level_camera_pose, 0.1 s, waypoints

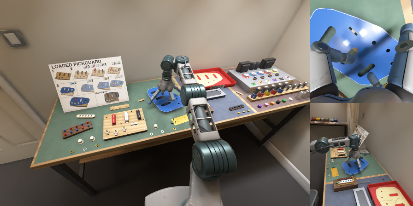R 72 618 688, 0 100 0, 49 0 -87, 50, tips 0 -34 130, 124 0 138, 0 34 130, -124 0 138. Base. Head -3 44. Camera 650, 0 69 72, 100 0 0
R518655422500600500549500413050t500500500i500500500m500500500r500500500 B500500500 E500500

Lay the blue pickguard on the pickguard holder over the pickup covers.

R518662422500600500549500413050t500499500m500500501 E504501
